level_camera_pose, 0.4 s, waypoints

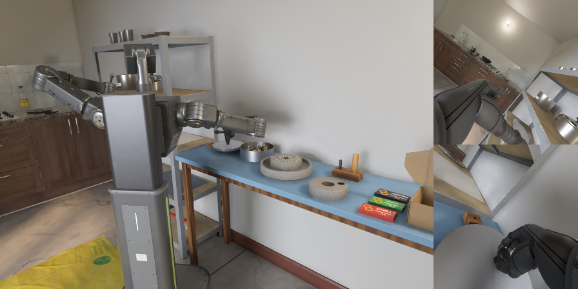R 45 499 1754, 1 95 32, 3 -32 95, 16, tips 12 24 104, 22 52 106, 5 53 105, -8 33 50, -18 33 45. L -624 133 1722, 21 15 97, 97 6 -22, 81, tips 13 10 103, 18 -89 104, 3 -89 105, -11 -90 102, -24 -88 86. Base. Camera 556, -1 28 96, 100 5 0
R511625688501595532503468595016t500500500i500500500m500500500r500500500l500500500 L344533680521515597597506478081t500500500i500500500m500500500r500500500l500500500 B500500500

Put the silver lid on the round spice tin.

R518602681505595532515467593001t504527488i496483493m500486494r500501498l500501499
